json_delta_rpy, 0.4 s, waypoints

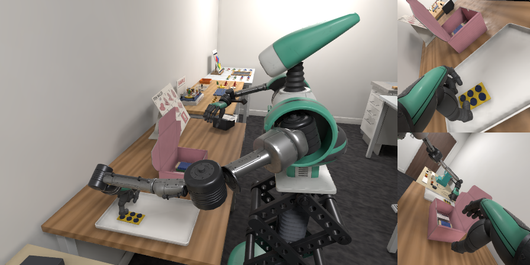R 371 -290 971, 20 54 -82, 30 76 58, 73, tips 15 3 125, 21 90 126, 4 91 126, -12 91 122, -28 93 108. L 571 258 828, 0 0 -100, 6 100 0, 24, tips 16 -19 109, 16 -73 109, 6 -43 71, -10 -41 63, -22 -40 57. Base. Camera 170 890 1437, 21 -89 -40, -97 -24 1

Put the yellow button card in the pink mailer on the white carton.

{"right": {"position": {"x": 0.1, "y": 0.1, "z": 0.0}, "thumb": {"thumb_x": 0.0, "thumb_y": -0.1, "thumb_z": 0.0}, "index": {"index_x": 0.0, "index_y": 0.2, "index_z": 0.0}, "middle": {"middle_x": 0.0, "middle_y": 0.2, "middle_z": 0.0}, "ring": {"ring_x": 0.1, "ring_y": 0.4, "ring_z": -0.1}, "little": {"little_x": 0.0, "little_y": 0.1, "little_z": 0.1}}, "left": {"position": {"x": -0.5, "y": -0.7, "z": -41.2}, "rotation": {"roll": 0.1, "pitch": 0.0, "yaw": -0.5}, "grip": 0.32, "thumb": {"thumb_x": 0.8, "thumb_y": 4.1, "thumb_z": -1.8}, "index": {"index_x": -0.3, "index_y": -5.1, "index_z": -0.6}, "middle": {"middle_x": -0.2, "middle_y": 0.0, "middle_z": 3.7}, "ring": {"ring_x": 0.0, "ring_y": 0.4, "ring_z": 3.1}, "little": {"little_x": 0.9, "little_y": 0.4, "little_z": 2.3}}, "base": {"forward": 0.1, "left": 0.1, "turn_left": 0.0}}
